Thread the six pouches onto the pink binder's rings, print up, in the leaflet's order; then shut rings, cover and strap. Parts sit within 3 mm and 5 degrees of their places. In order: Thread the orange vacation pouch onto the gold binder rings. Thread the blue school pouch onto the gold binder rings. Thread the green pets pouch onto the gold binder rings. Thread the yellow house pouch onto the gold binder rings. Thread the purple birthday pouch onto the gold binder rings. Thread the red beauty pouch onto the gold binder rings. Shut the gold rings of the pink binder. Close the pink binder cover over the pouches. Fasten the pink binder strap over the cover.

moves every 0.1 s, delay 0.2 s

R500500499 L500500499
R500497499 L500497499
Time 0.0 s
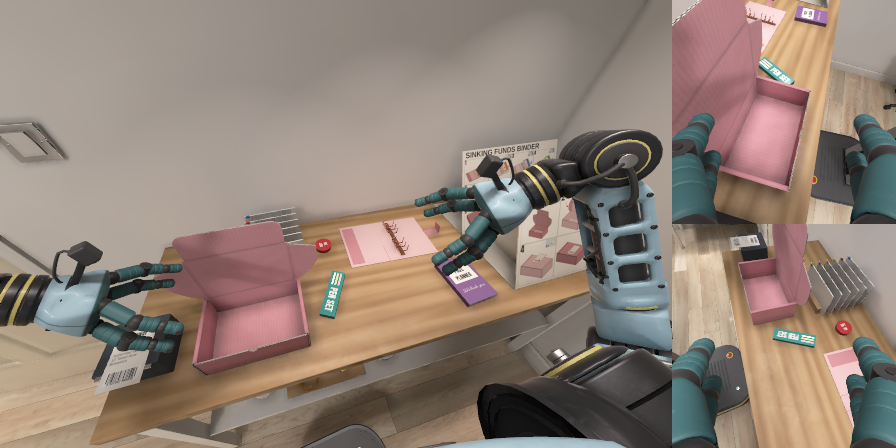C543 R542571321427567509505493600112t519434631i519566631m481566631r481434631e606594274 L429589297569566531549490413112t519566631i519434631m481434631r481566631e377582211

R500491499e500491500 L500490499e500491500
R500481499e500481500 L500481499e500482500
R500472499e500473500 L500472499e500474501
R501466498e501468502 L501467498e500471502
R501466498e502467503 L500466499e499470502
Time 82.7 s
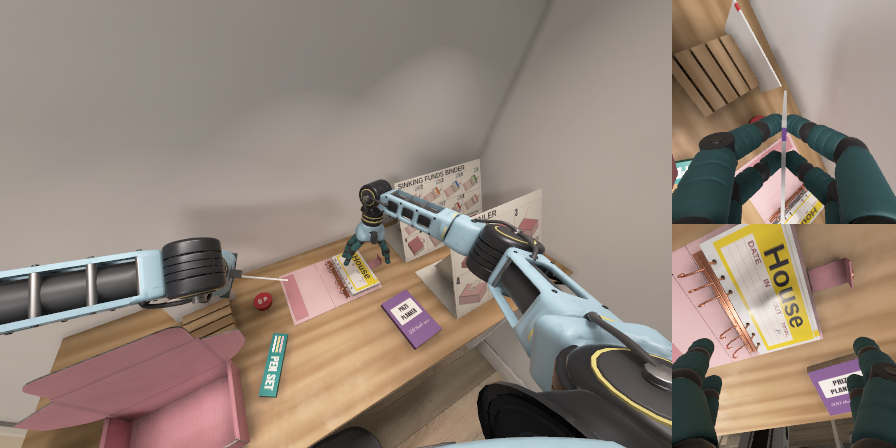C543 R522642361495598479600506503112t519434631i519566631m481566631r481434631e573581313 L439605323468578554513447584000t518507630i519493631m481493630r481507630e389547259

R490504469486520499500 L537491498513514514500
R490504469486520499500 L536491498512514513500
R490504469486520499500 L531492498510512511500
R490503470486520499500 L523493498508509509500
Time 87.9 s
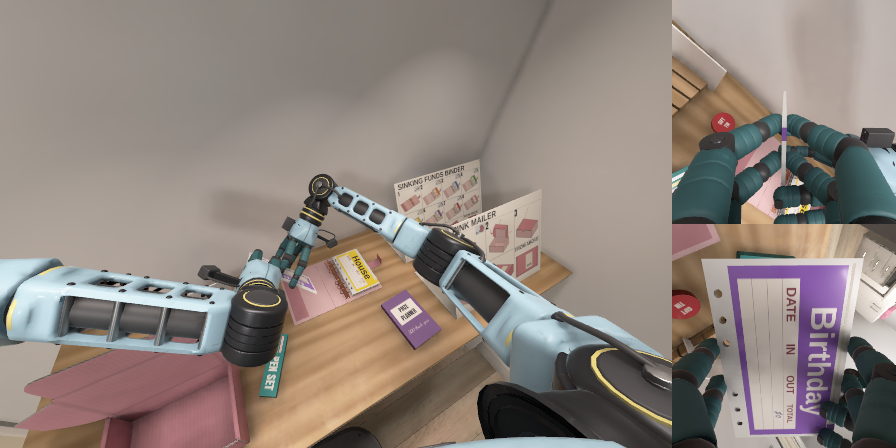C543 R467615332454562437530444423105t519439631i519560631m481560631r481439631e550584315 L457601323469555577546438563000t518507630i519493631m481493630r481507630e403545271

hold
L500499499
hold
hold
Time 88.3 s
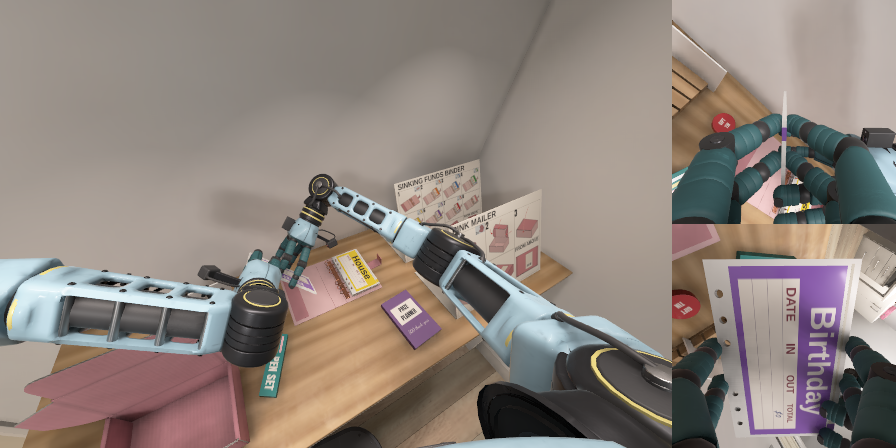C543 R467615332454562437530444423100t519442632i519558633m481558633r481442633e550584315 L457601323469555577546438563000t518508631i519493631m481492630r481507631e403545271

L500499498t500494498i500510496m500509496r500491496
Lt500499500i500499500m500501500r500501500
Lt500502500i500498500m500498500r500502500
L501498497t500504500i500496500m500496500r500504500
L503494491t500506500i500494500m500494500r500506500
R501498500 L505489484500499499500t500505500i500494499m500494500
R505492506 L500489481498496497500m500497500
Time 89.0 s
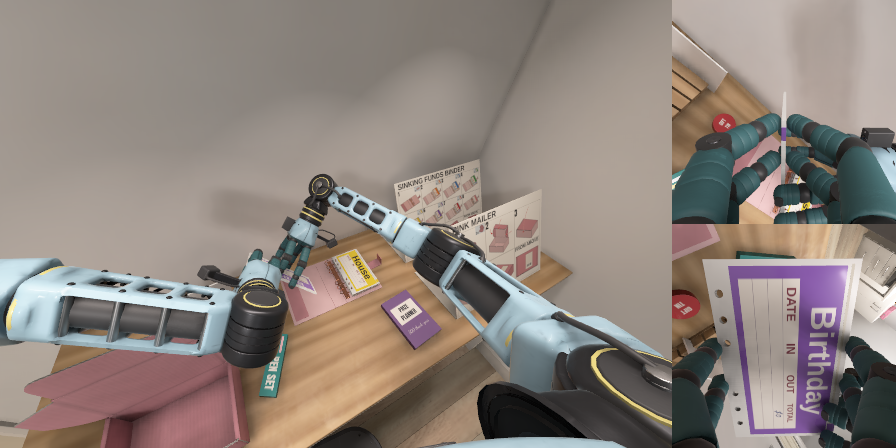C543 R467615332454562437530444423100t519442632i519558633m481558633r481442633e550584315 L457600322469555577546438563007t518512631i519489632m481488630r481511631e403544271

R511485514 L491493484495493493500i500498500m500499501
R519478524502498500500 L477501492491490490500
R526476530503496501500 L468507499489487487500
R531488524506492503500 L461511504488486486500
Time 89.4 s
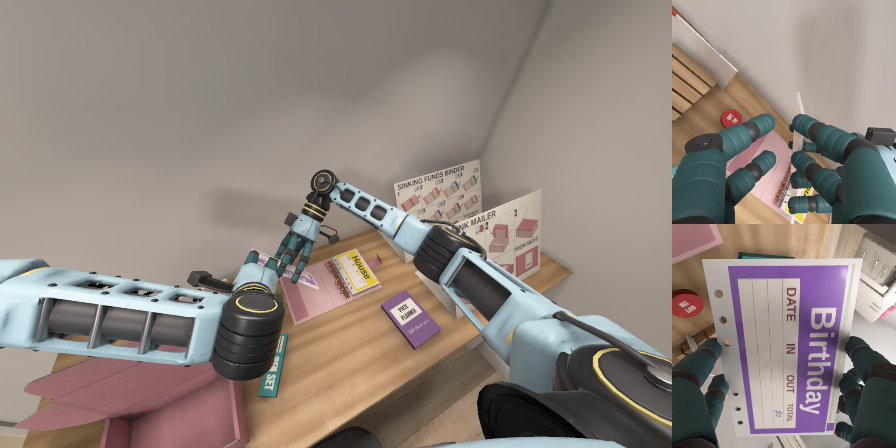C543 R470611336454562437531444423100t519442632i519558633m481558633r481442633e549581317 L455598317468561573539438569014t518515631i519484631m481485631r481514631e400544269

R535506514509488504500 L459513505487485485500
R538524502512484505500 L459513506487485485500
R540535495513482506500e524515494 L460513506487485485500
R541540492514481506500e527518492 L460513506488485486500e480506476
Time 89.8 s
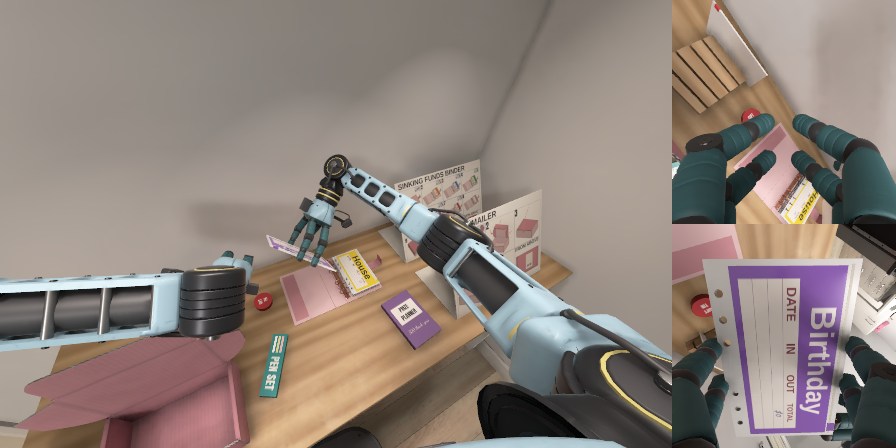C543 R483613342460567438544454423100t519442632i519558633m481558633r481442633e553579317 L440603319469577555513446583014t518515631i519484631m481485631r481515631e390548260

R540542491514481506500 L459513506488485486500
R540543491515481506500 L459513506488485486500
R540543490514480506500 L459513506487485485500
R539542491514480506500 L458514506487485485500
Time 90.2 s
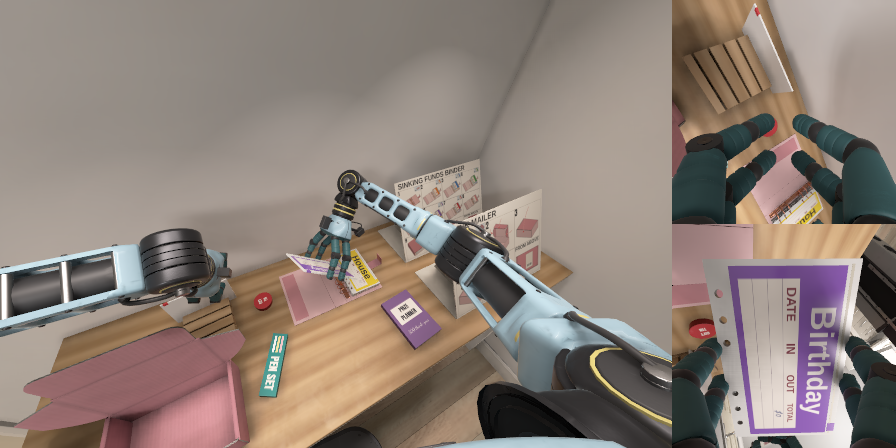C543 R494625340467573441561469427100t519442632i519558633m481558633r481442633e563584314 L429607321473588540493457590014t518515631i519484631m481485631r481515631e383550252

R538539492514480506500 L456514507487485485500
R535534497514480505500 L451514508488486487500
R532528502514480505500 L446514509488487487500
R526521508514480504500 L441514510488488488500
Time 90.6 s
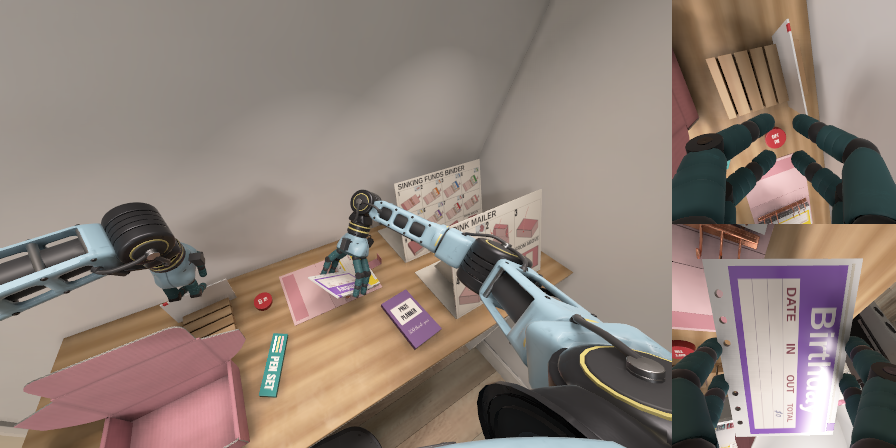C543 R507639338474581447578485439100t519442632i519558633m481558633r481442633e573587310 L414612323484596522471474592014t518515631i519484631m481485631r481515631e380553247

R522514514514480503500 L438515510487488489500
R517507520514480502500 L442520510489490491500
R514501525514479502500 L451527508491491493500
R511497527514479501500 L467537505494494496500
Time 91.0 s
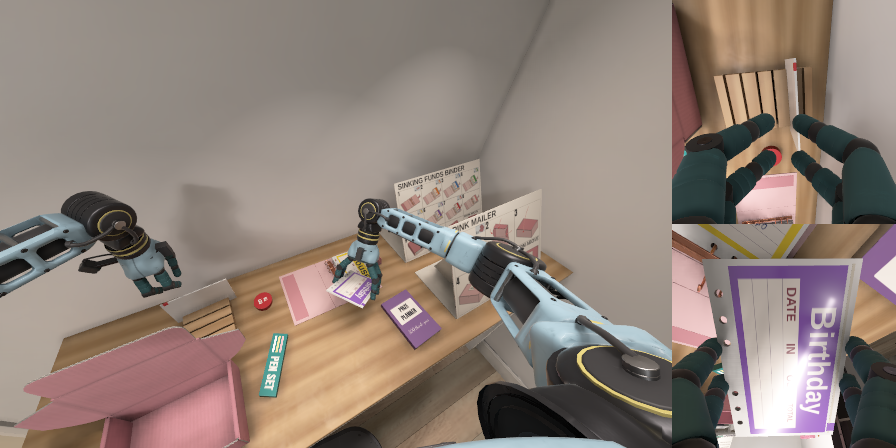C543 R515645342482587455590497457100t519442632i519558633m481558633r481442633e576587310 L395617327496600506457493590014t518515631i519484631m481485631r481515631e381556248

R511495528514479501500 L481544502497497498500
R511494529515479501500 L492543500
R511494529514479501500 L498535499
R510494529514480501500 L501521499
